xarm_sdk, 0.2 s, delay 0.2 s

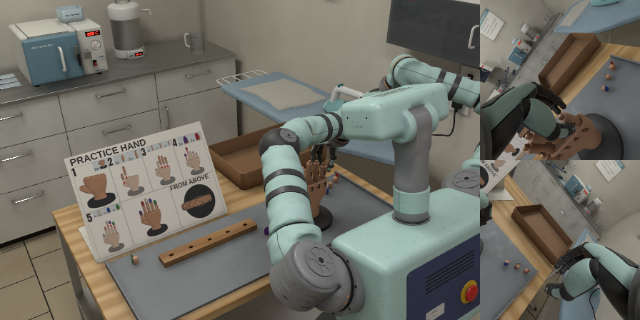R 517 -365 274, 0 0 -100, 100 9 0, 28, tips 13 19 104, 18 60 105, 3 60 105. L 499 -180 185, 0 7 -100, -100 -1 0, 27, tips 13 -19 104, 18 -60 106, 4 -59 105. Base. Camera -397 649 881, 75 -45 -49, -53 -85 -3
right.set_servo_cartesian([517.0, -364.8, 273.8, -179.8, 0.0, 95.3])
right.set_gripper_position(294)
right.move_thumb(12.5, 19.3, 104.2)
right.move_index(17.7, 59.7, 105.0)
right.move_middle(3.5, 59.9, 105.0)
left.set_servo_cartesian([498.9, -180.0, 185.0, 179.8, 3.7, -89.7])
left.set_gripper_position(290)
left.move_thumb(12.8, -19.5, 104.1)
left.move_index(18.2, -59.6, 105.7)
left.move_middle(3.6, -59.5, 104.7)
base.move(0.0, 0.0, 0.0)

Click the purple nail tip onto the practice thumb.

right.set_servo_cartesian([516.6, -365.0, 274.0, -179.8, 0.1, 95.3])
right.set_gripper_position(299)
right.move_thumb(12.7, 19.0, 104.2)
right.move_index(17.7, 59.8, 105.0)
right.move_middle(3.5, 60.4, 105.2)
left.set_servo_cartesian([501.3, -143.0, 240.7, 179.9, 3.3, -94.6])
left.set_gripper_position(288)
left.move_thumb(12.9, -19.3, 104.1)
left.move_index(18.1, -59.7, 105.7)
left.move_middle(3.6, -59.6, 104.6)
